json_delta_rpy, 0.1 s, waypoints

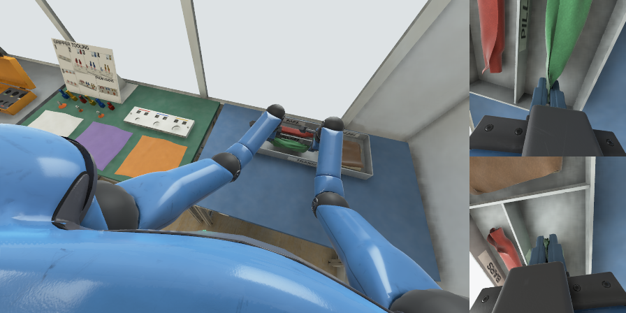R 675 -205 65, 21 0 -98, -98 0 -21, 8. L 675 13 66, 21 0 -98, -98 0 -21, 7. Base. Camera 96 19 805, 49 15 -86, 29 -96 0

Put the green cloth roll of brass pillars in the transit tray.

{"right": {"position": {"x": -0.5, "y": 0.6, "z": -12.3}, "rotation": {"roll": 0.0, "pitch": -0.2, "yaw": 0.0}}, "left": {"position": {"x": -0.8, "y": 0.0, "z": -13.5}, "rotation": {"roll": -0.1, "pitch": -0.5, "yaw": 0.1}, "grip": 0.07}, "base": {"forward": -0.5, "left": 0.6, "turn_left": 0.0}}
